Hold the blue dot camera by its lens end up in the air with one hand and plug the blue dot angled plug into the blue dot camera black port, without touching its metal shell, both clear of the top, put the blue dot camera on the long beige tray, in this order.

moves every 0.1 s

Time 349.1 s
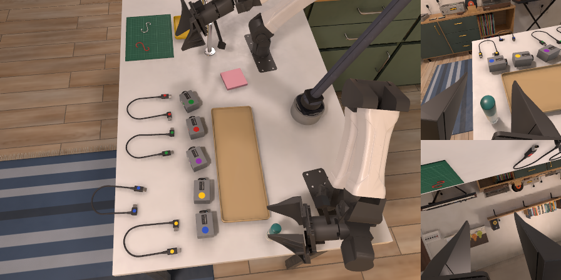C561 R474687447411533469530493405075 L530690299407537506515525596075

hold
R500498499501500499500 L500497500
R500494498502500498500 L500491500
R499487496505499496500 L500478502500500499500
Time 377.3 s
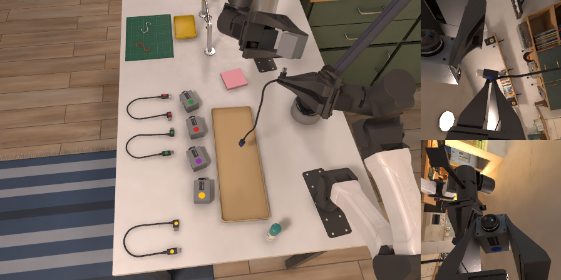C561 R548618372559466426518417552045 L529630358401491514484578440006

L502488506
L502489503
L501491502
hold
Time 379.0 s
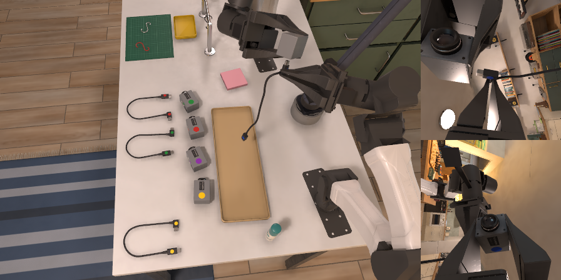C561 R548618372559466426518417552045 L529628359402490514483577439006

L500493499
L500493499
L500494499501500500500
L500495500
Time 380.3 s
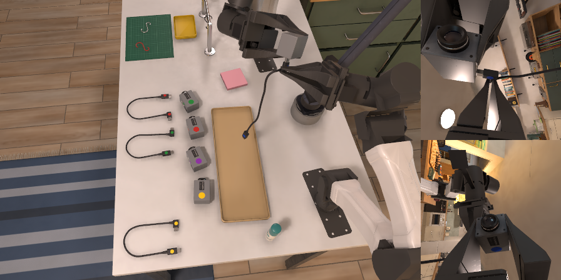C561 R548618372559466426518417552045 L529626359401490514484578439006

L501496501
hold
hold
hold
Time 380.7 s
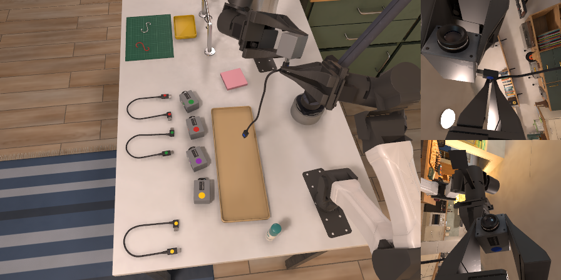C561 R548618372559466426518417552045 L529626359401490514484578439006

hold
hold
hold
hold
R499496500499500500500 L500494501502501501500
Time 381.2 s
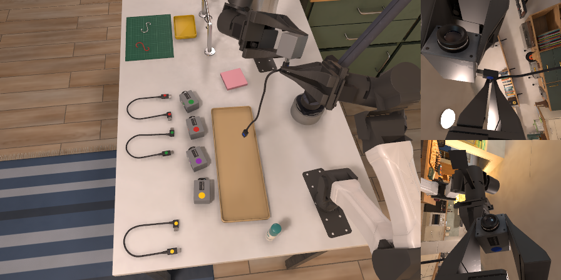C561 R547618372559466426518417552045 L529626359401490514484578439006

R499499499500500500500 L501492501503502501500
R497506496504500498500 L504484504507504503500
R494515492508500496500 L506474507512506504500
R492525487514500494500 L509461509517508507500
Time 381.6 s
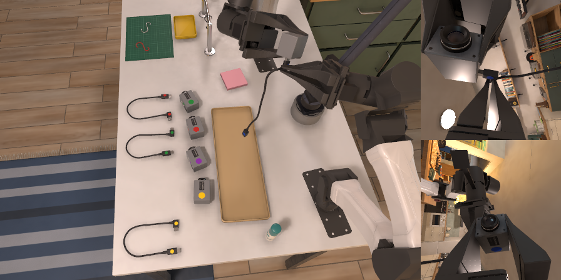C561 R548618372559467426518416552045 L529625359402490515483578440006

R489536483519499491500 L513449511522512509500
R486547480525499488500 L518437513528515512500
R484558477530498485500 L522425514533519514500
R481569473536498482500 L527414514539523517500
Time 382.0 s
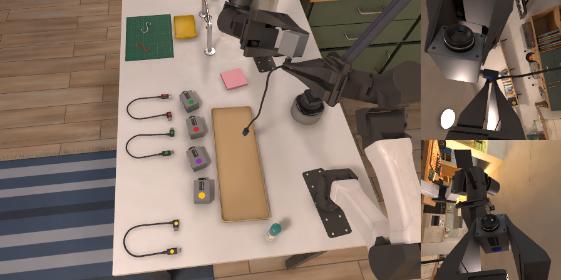C561 R548619372560468427517416551045 L529622358401489512484580442006

R479579470541498480500 L531406515542526519500
R479579472541499480500 L533404516542527519500
R477579471 L532410517539527519500
R477572471537500482500 L528421517533525517500
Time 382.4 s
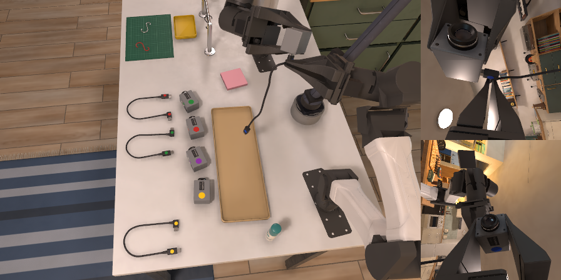C561 R549619373561468427518416551045 L529621358401488511484582445006

R478563473532501484500 L523433517528522514500
R480552477527501486500 L519442517524520513500
R483541481522501489500 L516450515521517511500
R485533484518501491500 L512460513517514509500
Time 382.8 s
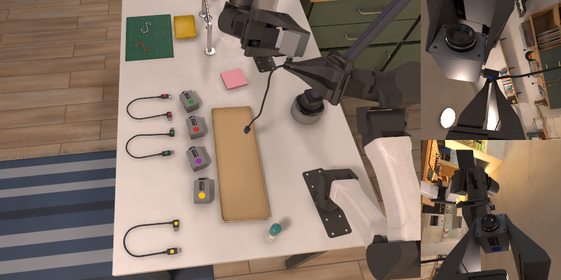C561 R549618373560467427518417553045 L530622359401489511484580441006

R488523488513501493500 L508471511512512506500
R491514492508502495500 L505483508507509503500
R494505496503502497500 L503491504503505501500
R498496501498501500500 L501500500499502500500
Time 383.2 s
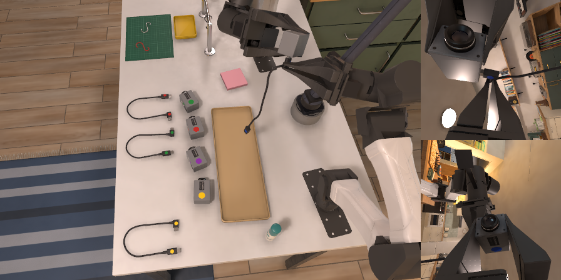C561 R548618373559466427519417553045 L530624360401490513484578439006

R501488505494502501500 L499508497495499498500
R502487506493502502500 L498510496495498497500
R501487506
hold
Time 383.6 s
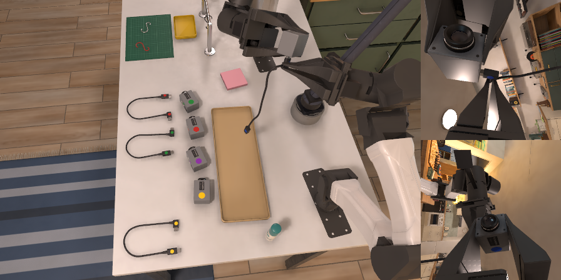C561 R548617373559466427519418554045 L530624360401490514484577438006

hold
hold
L498511496
hold
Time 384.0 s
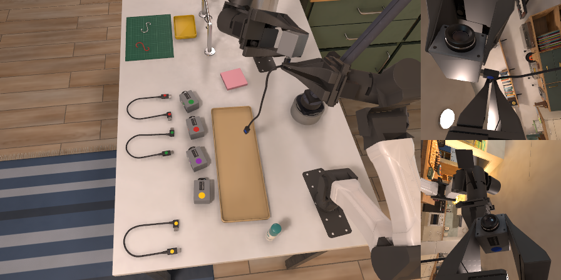C561 R548617373559466427519418554045 L530624360402490514483578439006

R502488506494501502500 L498510497
R501491504496501501500 L499506499496499499500
R500498500499501499500 L501498501501501500500
R497507496504500497500 L503488504506503502500
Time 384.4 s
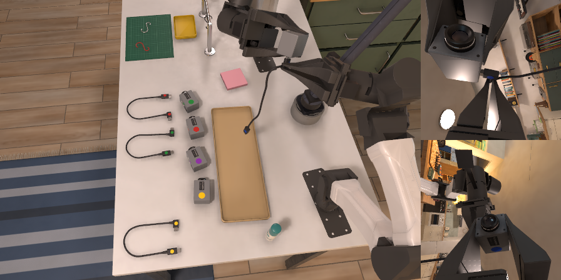C561 R548618373559466427519417553045 L530624360402490514484578439006

R493516491509500495500 L506477506511506504500
R492527487514500493500 L509465509516509507500
R489537483519500491500 L512455511521512509500
R486547479525499488500 L516444513526515511500
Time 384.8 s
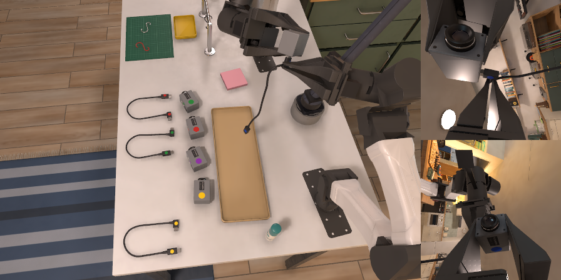C561 R548618373560467427519417553045 L530623359401490514484579440006

R483557476530499485500 L520433515531518513500
R480568473535499483500 L524422516536521515500
R478579470541499480500 L529412516540524518500
R477584469544498478500 L532405516543527520500
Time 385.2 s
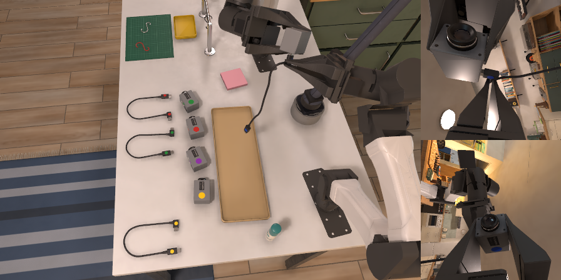C561 R549619373561468427518417552045 L530620359401488512483580442006

R476585469 L532407517543528519500
R475583469543499479500 L531415519539528518500
R477573471538500481500 L528427519533525516500
R479561474532501484500 L523437520527522514500
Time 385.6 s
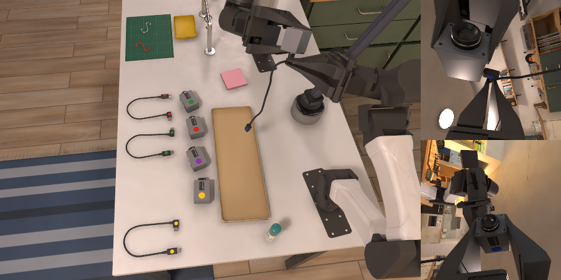C561 R549618373561467428518417553045 L530620359401489512484581444006

R480549478526501487500 L517450518522518511500
R483538482521501489500 L512461514517514509500
R485529484516502491500 L508473511512511506500
R488518490510502494500 L504485508507508504500
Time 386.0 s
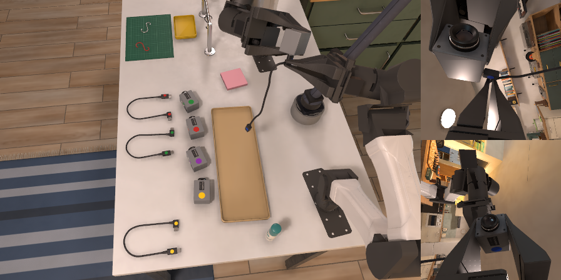C561 R549617373560466428519418554045 L530621360401489512484579441006

R493507495505502497500 L502496505502505501500
R497497501499502499500 L500506501497501499500
R502486507493502502500 L498515495492498497500
R504479512488502504500 L496523491488495495500
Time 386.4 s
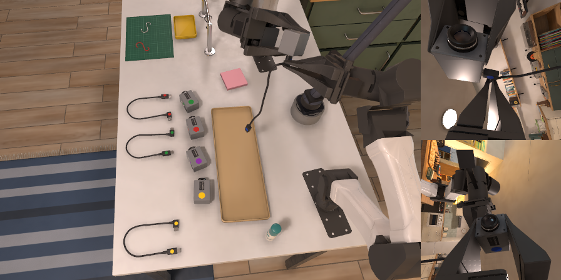C561 R548617373559466427519418554045 L530623361402490514483577439006

R504478513 L495522490488494495500
R506478513
hold
hold
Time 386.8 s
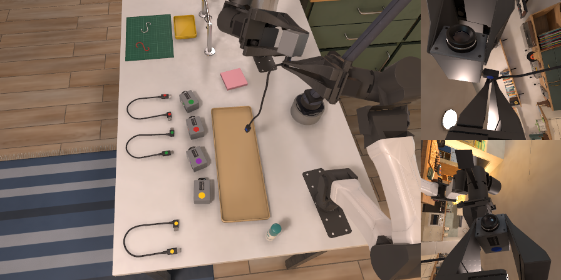C561 R548617373559466427519418554045 L530623360401490514483577438006

L496521491
R506479513 L497520492490494496500
R504486508492501503500 L499511497494497498500
R501495502499500500500 L501500502501501501500
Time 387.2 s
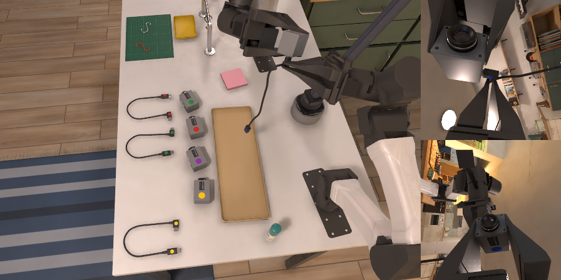C561 R548617373559466427518417553045 L530623360402489514483577438006

R497505496505500498500 L504488508507506504500
R494516490510500495500 L508477514511510506500
R491527486516499492500 L513466520516515508500
R488539481522499489500 L517454524521520510500
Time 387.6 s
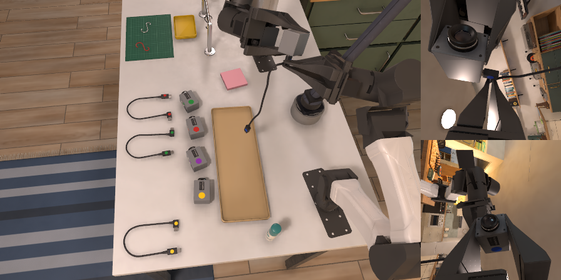C561 R548618373560467427518417553045 L530622360402488515482578441006

R484552476529499486500 L522444527525524513500
R481563472534499483500 L528432528529528516500
R479575469540498480500 L535419531534533518500
R477585467545498477500 L540411532537537520500
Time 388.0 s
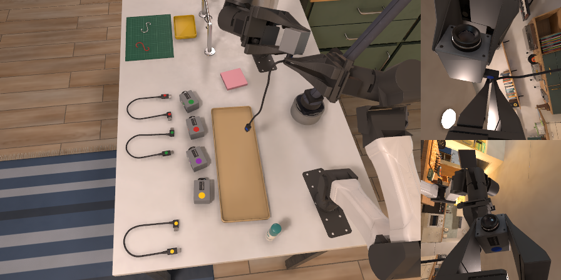C561 R548619373561468427518416551045 L530621360402487515481580444006

R477586467546498476500 L542410533537538521500
L543410534
R476586467
hold
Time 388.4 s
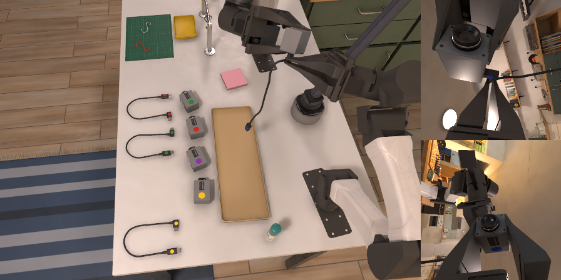C561 R549619373561468427518416552045 L530620360402486514481581445006

hold
R477575469541500479500 L537424533530534518500
R479563472535500482500 L531436531525530516500
R481552475529501484500 L525447528521525513500
R483540478524501487500 L519458523517521510500
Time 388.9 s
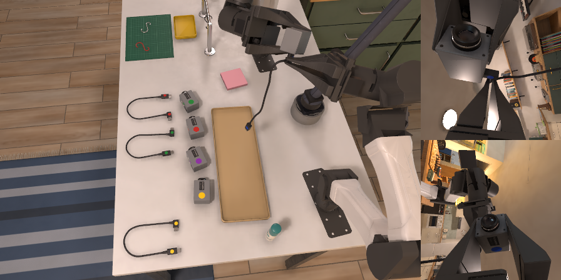C561 R549618373561468428518417552045 L530620360402486515480580443006

R485530482518501490500 L514469519514516508500
R488521485513501492500 L509479514510512505500
R492510491507502495500 L505488510506508503500
R495501496502502497500 L501497504502503501500
